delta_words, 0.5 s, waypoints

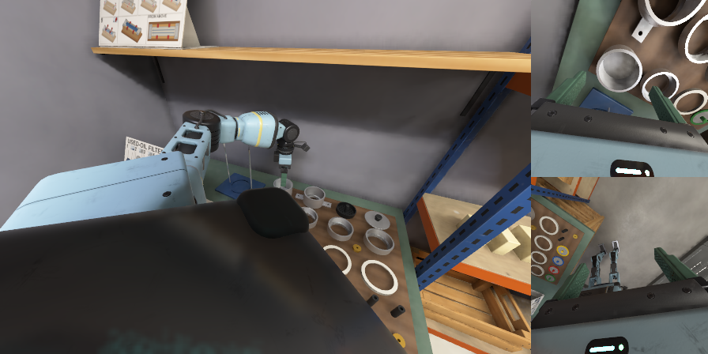R 457 114 -152, 1 100 0, 44 -1 -90, 110. L 79 477 621, 0 100 0, -8 0 -100, 106. Base. Head 64 38. Camera 597, 0 62 79, 100 0 0

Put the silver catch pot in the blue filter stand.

R right 0 L down 9 tipaway 0 E500500
